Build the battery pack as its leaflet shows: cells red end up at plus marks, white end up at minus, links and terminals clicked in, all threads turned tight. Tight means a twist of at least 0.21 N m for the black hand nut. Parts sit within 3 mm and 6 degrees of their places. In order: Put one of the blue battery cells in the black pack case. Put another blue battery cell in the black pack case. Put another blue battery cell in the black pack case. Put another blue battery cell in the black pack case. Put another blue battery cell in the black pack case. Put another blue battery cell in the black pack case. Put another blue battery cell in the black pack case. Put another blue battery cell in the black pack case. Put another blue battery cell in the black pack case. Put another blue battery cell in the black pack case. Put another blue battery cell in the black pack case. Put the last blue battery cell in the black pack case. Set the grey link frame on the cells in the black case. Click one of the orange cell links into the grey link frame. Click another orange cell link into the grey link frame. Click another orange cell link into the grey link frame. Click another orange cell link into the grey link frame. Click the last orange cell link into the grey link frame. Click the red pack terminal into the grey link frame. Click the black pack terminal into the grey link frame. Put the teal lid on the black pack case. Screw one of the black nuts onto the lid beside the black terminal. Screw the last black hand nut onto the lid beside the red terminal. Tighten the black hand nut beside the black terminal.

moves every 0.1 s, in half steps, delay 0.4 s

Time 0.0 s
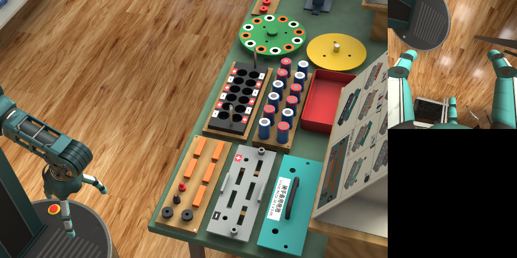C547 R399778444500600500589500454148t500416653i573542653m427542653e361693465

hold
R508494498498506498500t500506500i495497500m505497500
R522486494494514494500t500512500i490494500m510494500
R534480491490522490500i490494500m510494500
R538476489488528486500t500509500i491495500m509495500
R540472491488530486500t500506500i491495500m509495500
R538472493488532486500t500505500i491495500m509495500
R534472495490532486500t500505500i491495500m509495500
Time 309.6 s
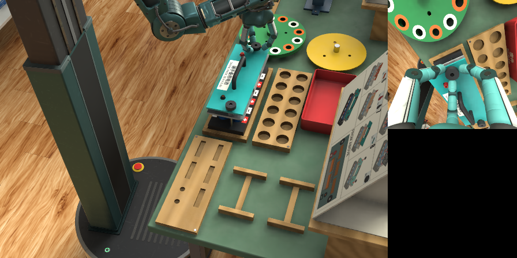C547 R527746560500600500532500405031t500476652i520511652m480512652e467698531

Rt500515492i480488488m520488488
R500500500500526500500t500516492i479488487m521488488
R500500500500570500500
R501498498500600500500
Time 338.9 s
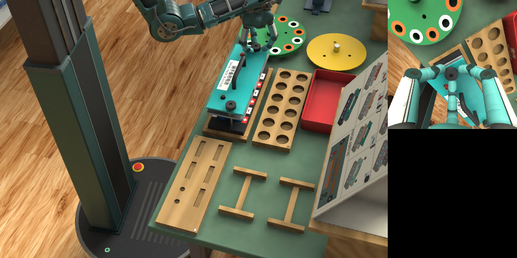C547 R527747560501600500525499403031t500475652i520511652m479512652e467698531

R496500499500612500500t500519490i476486484m524486485
R498498501501612498500t500519491m521488487
R499498502501600498500t500510496i489493494m511494495
R501498502501580498500t500500501i501500500m499500500
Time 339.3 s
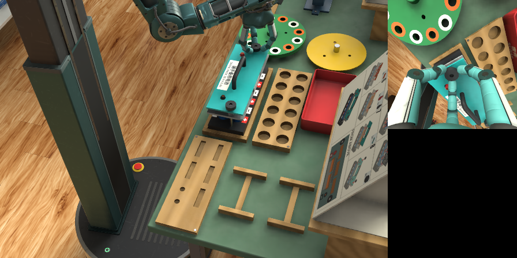C547 R527747560500600499504499400026t500478652i517510652m480511652e464699531

R501498502501528498500t500499500i501501500m498501500
R502498501501456498500t500498500i502501500m498501500
R502500501500406500500m499501500
R502500501500390500500
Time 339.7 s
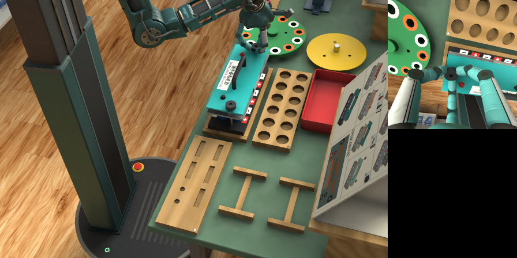C547 R527748560499600500427499432023t500479651i515509651m483510651e452702530

R502500501500388500500
R500500500500388500500
R500500500499402502500t500503501i499499502m498501502
R500500500501422502500i502501502
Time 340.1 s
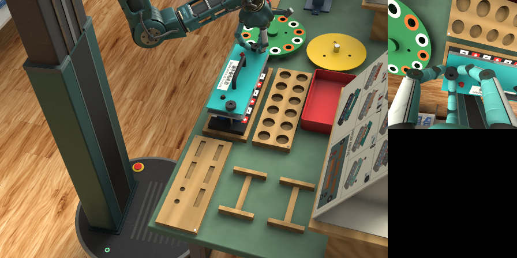C547 R527747560500600500448500415028t500476652i518510651m481511651e455702530

R500500500501474502500t500499501i501501501m499501501
R500500500500548500500t500506496i491495495m510494495
R499500498498596499500t500514492i481489488m520488489
R499498498500610500500t500522489i474485483m527484484
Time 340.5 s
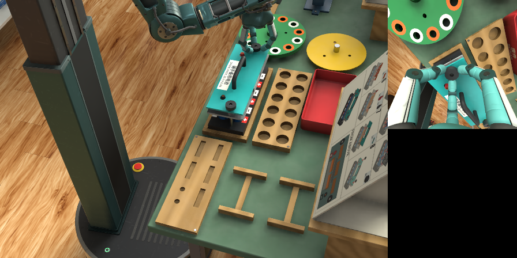C547 R527747560500600500531500405029t500477652i518511652m479512652e469697532

R498498499500612500500i476486485m524486486
R499498502501614498500m521488487
R501498502501602498500t500511495i488493494m511494494
R503498503501580498500t500501500i501500500m499500500
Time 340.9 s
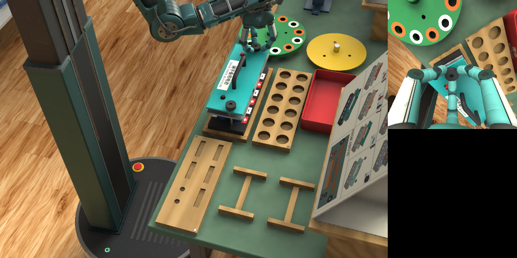C547 R527748560500600499504499400024t500479651i516509651m482510651e464699531

R503498503499526498500t500499500i501501500
R504498501499454498500t500499500i502501500m499501500
R502500501500406500500t500499499m500500499
R502500501500390500500
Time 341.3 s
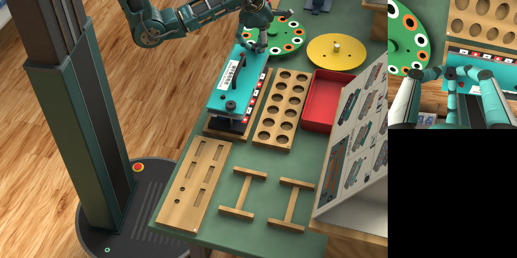C547 R527748560499600500431499427022t500478652i515509650m484509651e453702530

R502500501500388500500
R500500500500388500500
R500500500501400502500t500502502i499499502m497502502
R500500500501422502500i503502502
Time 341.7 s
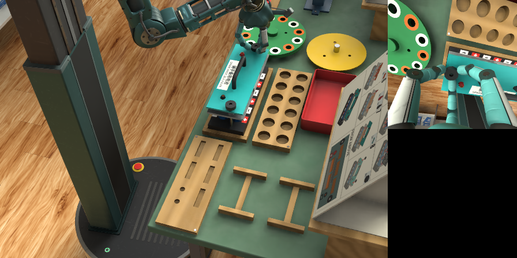C547 R527747560500600499447499415027t500476652i518510651m482511651e455702530

R500500500499450502500
R500500500499478502500t500503498i495497497m505497498
Rt500511494i484491491m516491492
Rt500518490i475486485m524486486
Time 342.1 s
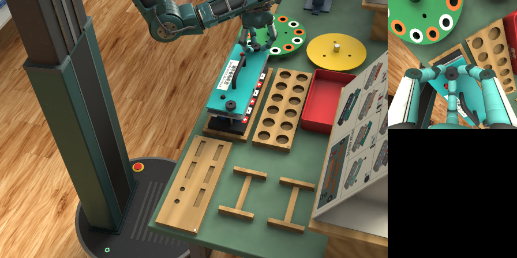C547 R527747560501600500525499403028t500476651i518511651m481511651e467698531

Rt500519490i476486485m523487486
R501498498500526500500i477487486
R500498500500570500500m521488487
R498498499500600500500
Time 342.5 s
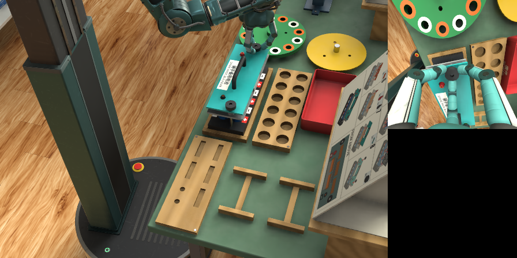C547 R527748560500600500546500411025t500478652i517510651m482511651e471697532

R496498499500612500500t500516492i479488487m523487486
R494498498501614498500
R498498501501614498500
R501498502501602498500t500511495i489494494m511493494
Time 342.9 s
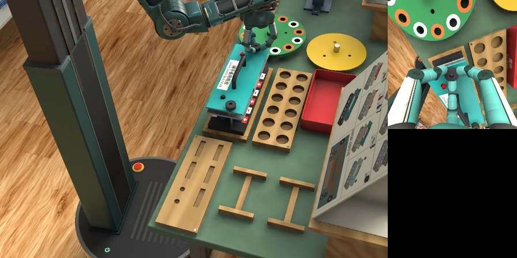C547 R528748560500600500525500403022t500480651i515509650m482510651e467698531

R499500502501582498500t500501500i499500500m500500501
R499500504501528498500t500498500i500500499m499500500
R501500502499456498500t500498500i501500500
R502502501498408499500i500500499m499500499
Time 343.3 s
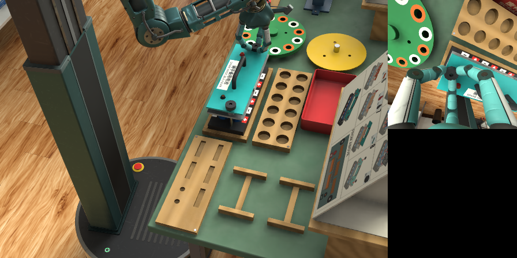C547 R527747560499600500446499416023t500478651i515509651m483510651e455702530

R501502502500392500500
R501500502501388502500
R500498500501388502500
R500498500502400501500t500502501i503501501m497502501
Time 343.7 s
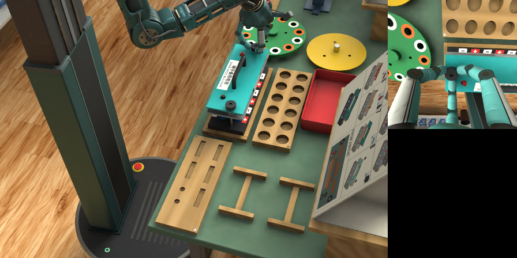C547 R527747560500600500432500427027t500477651i517510651m481511651e453702530

R500500500500422500500
R500500500499450502500t500498501m498501501
R500500500499478502500t500505497i491495496m509495496
Rt500514493i480488490m521488490
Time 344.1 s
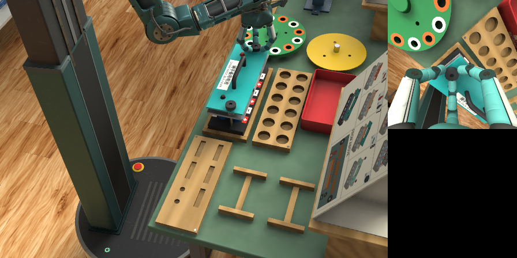C547 R527747560500600499507499400028t500476651i518511651m480511651e464699531

Rt500520490i474485484m526485485
Rt500515494i480489489m519489490
R500498500500504500500t500522489i472484481m527485483
R500498500500510500500t500523487i470483478m529484480
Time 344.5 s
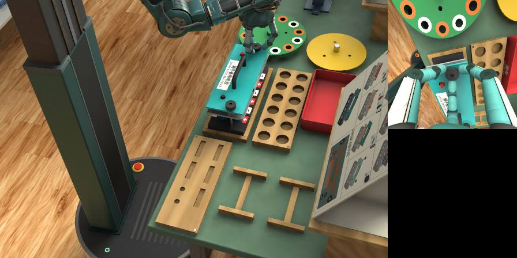C547 R527748560500600500546500411030t500477652i519511651m479512651e471697532

R501498498500524500500t500523487
R502498499500546500500t500524485i468481475m530483477
R502498499501562498500t500527483i465479471m533481474
R502498499501568498500
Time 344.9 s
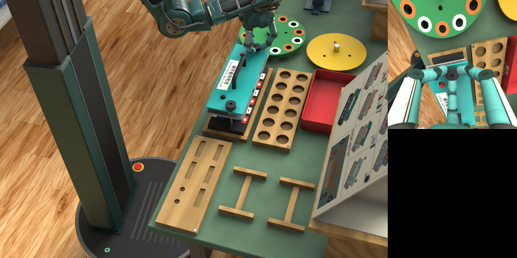C547 R527748560500600500545500411022t500480651i517510651m483510650e470697532

R499498498500570500500t500526484i467481472m535480472
R494498498500570500500t500525485i468482474
R494500500500570500500
R497500503501570498500
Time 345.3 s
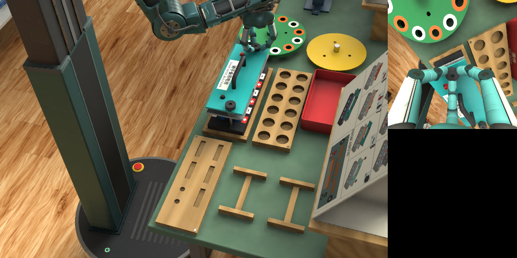C547 R527748560500600500518500402021t500481650i515509650m482510650e466699531

R501500504501556498500t500530483i469483475m533481473
R498500508500530500500t500531482i473484478m535480472
Ri477487481m535479472
R499500510m535478472
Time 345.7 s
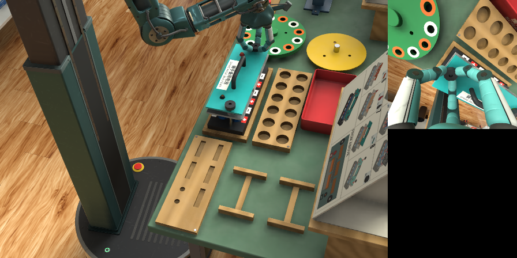C547 R527747559499600500469500405022t500478651i514508650m483510650e458701530

Ri478487482m535478472
Rm535477471
Rm535477471
R499500510502520501500m535477471
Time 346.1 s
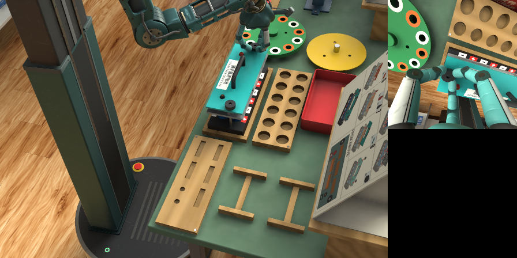C547 R527747559500600500447500415019t500478651i509505648m481511651e455702530

R499500510502550501500i478487483m534476471
R499500512501554498500t499531481i479487483m534476470
R501500513501532498500t499531481i479487484m535475470
Rt499529482i475485481m535475470
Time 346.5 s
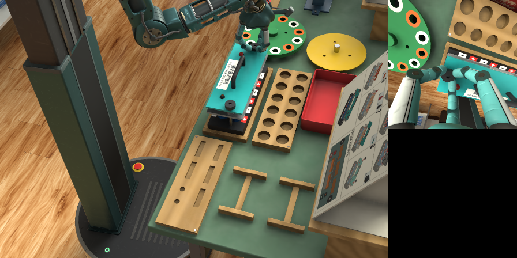C547 R527747559500600499447500415019t500478651i509505648m481511651e455702530

Rt499529482m535475470
Rt499529482m535475470
R502500501500500500500t499529482m535474470
Rt499529482m535474470
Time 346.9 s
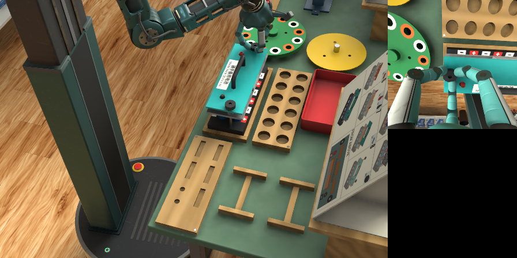C547 R527747559500600500426500432021t500479650i512507649m481511651e452702530

Rt499529482i475486481m535474469
R499500502t499529482i475486482m535474469
R500500500500500500500t499529482m535474469
Rt499530482m535474469
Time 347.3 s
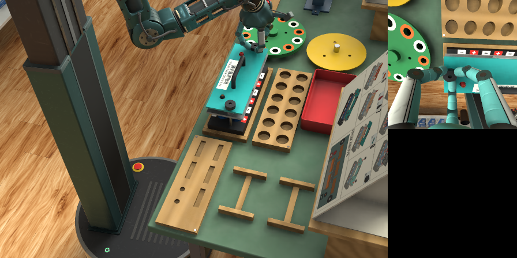C547 R527747559500600500427500432021t500479650i512507649m481511651e452702530

Rt499530482i476486483m535474469
Rt499530482m535474469
Rt499522488i482490489m527481481
Rt500507497i494497497m509493496
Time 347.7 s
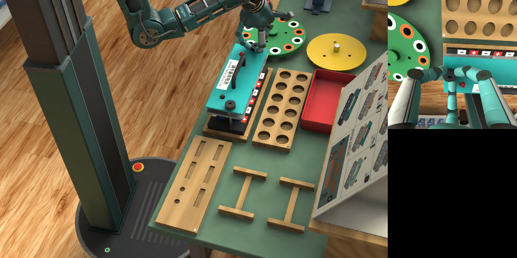C547 R527747559499600499427499431021t500479650i512507649m481511651e452702530

Rt500499500i501500500m500500501
Rt500499500m499500500
Rt500499500i501501500m499501500
Rt500499499
hold
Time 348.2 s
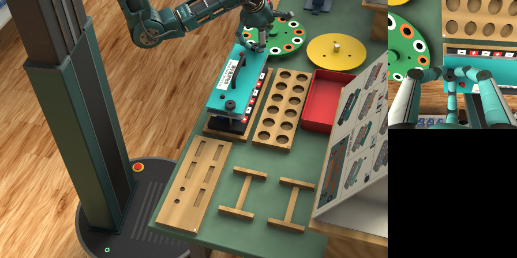C547 R527747559499600499427499431023t500478651i513507649m480512652e452702530

Rm500500499
R500496500500502500500
R499482502501506498500i500500499
R499466502
R493460488500498500500i503502500
R487458465500494500500t500499501i507504502m499501501
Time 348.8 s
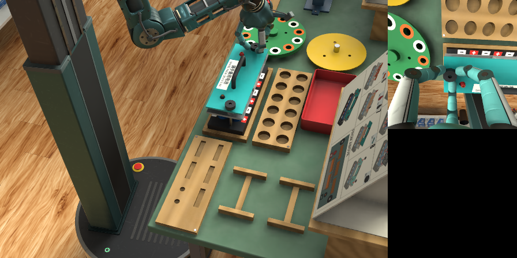C547 R527747559499600499427499432027t500476650i514508650m478512651e452702530

R479460442499492502500t500498502i508504503
R473462426499488502500t500498502i506504503
R470470415500486500500t500498501i504502502m499501501
R469480410500484500500
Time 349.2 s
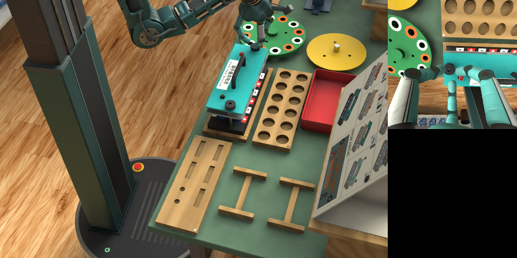C547 R526740558500600500426500433028t500476650i515509649m479512651e452702530

R468490408499484502500
R468498408499484502500i501501500
R468508408499484502500
R468516408498484501500
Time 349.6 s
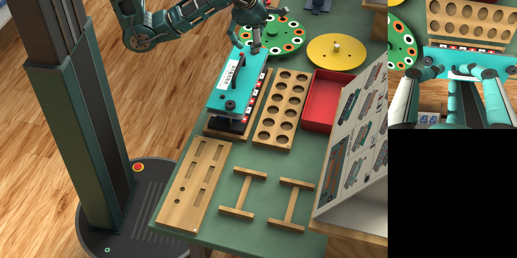C547 R520733541501600500432501426036t500473652i522513652m477513652e449703527

R469524410498486501500
R470530415499486502500
R473530426499488502500
R478528438498490501500
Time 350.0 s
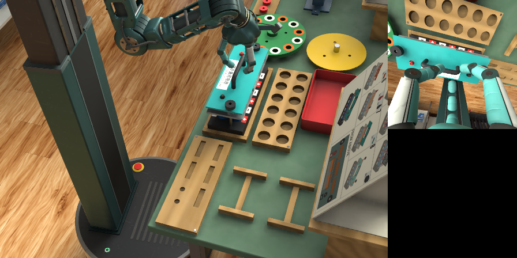C547 R513733521501600501442501419037t500473652i523513652m477513652e445703524

R486526461498494501500
R493520479
R498510493
hold
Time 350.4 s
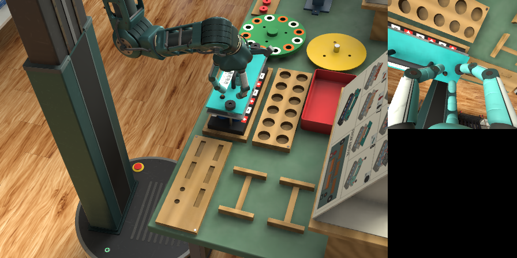C547 R507739504500600501450501413038t500473652i524514652m477513652e445703522

R500500500500498500500
R500500500
hold
hold
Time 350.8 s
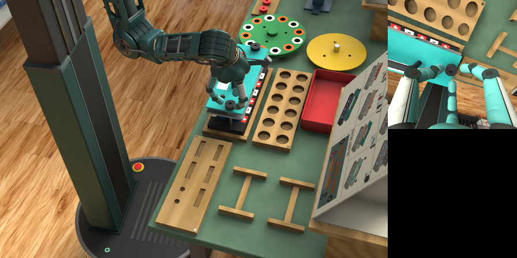C547 R505742500500600500452500412038t500473652i524514652m477513652e445703521

hold
hold
R499502502
hold
R500500500
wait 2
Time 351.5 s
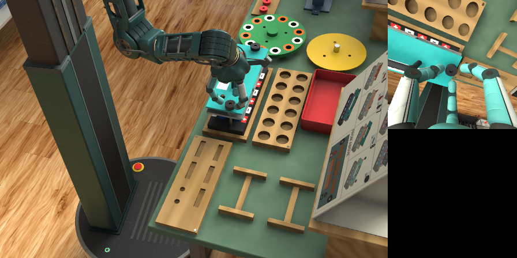C547 R505742500500600500452500412038t500473652i524514652m477513652e445703521

R500506500500498500500t500502500i497499499m503498499
R498516501500496500500t500505498i493496497m507496497
R498522501500494500500t500501499i498499499m503498499
R498522501500492500500t500499501i502501501m499501501
R498516501498490499500t500501502i500500502m501500502
R498508501500490500500t500502501m498501501
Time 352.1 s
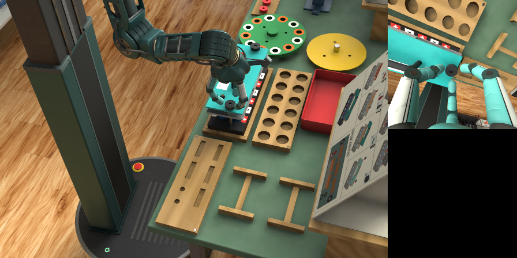C547 R505743500500600500453500412037t500473652i523513652m477513652e445703521

R500502500500522500500t500505500
R501500498500572500500t500505500i496498500m498501500
R498500499500602500500t500501500i499499500m502499500
R498498501499610498500t500506497i492495496m510494496
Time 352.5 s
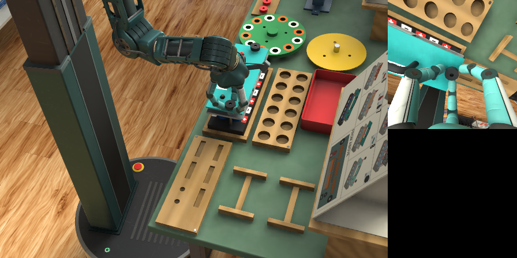C547 R505747500500600500458500409033t500475652i522513652m479512652e445703522

R499500502499612498500t500514493i484491491m519489491
R500500500498612499500t500519490i477487485m523487486
R502498499499592498500t500509496i490494495m510494495
R502498499499562498500t500499501i502501501m498501501
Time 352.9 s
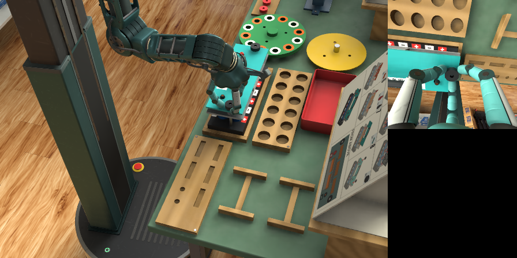C547 R505748500499600500424499435029t500478653i518511652m479512652e439703526

R502498499499508498500t500498501i503502501m497502501
R501500498500444500500t500497501i503502501m496502501
R501500498499404502500t500497500i503502500m497502500
R502500501500392500500t500497500i503502500m497502500
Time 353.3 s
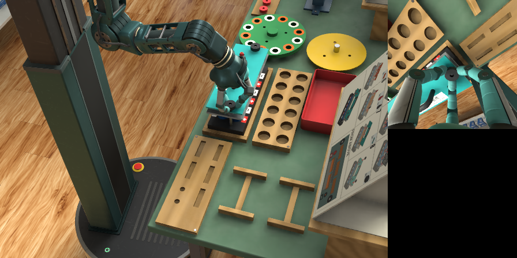C547 R504748500499600500400499507023t500479652i516509651m483510651e429703531

R502500501500390500500m499501500
R500500500502388501500
R500500500502404501500t500506499i497498500m503498500
R500500500501434502500
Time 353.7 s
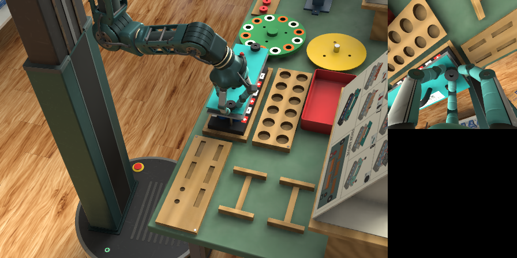C547 R505748500500600499402500479031t500476653i520511652m479512652e432703530

R500500500501462502500t500506500m503498501
Rt500499500i496498500m503498500
Rt500501499i500500501m501500500
R498500499500500500500t500509496i491495496m510494495
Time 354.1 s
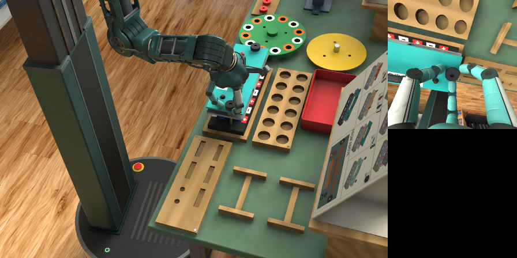C547 R505748500501600499446500416033t500475653i522512652m478512652e442703523

Rt500518492i481489489m519489489
Rt500522489i475485483m525485484
Rt500518491i479488487m520488488
Rt500514494i483490491m517491491
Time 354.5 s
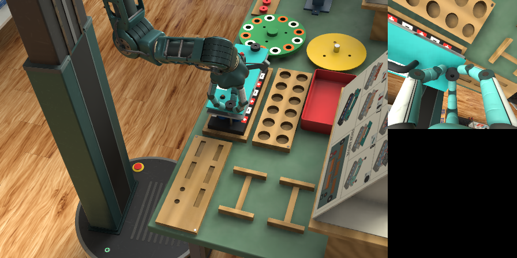C547 R505748500500600500461500408027t500478653i518511652m481511653e445703521

Rt500515493i482490490m518490490
R501498498500504500500t500518491i479488487m521488487
R501498498500512500500
R501498498500532500500t500519490i477487485m523487486
R501498498500552500500t500522489i475486483m526486483
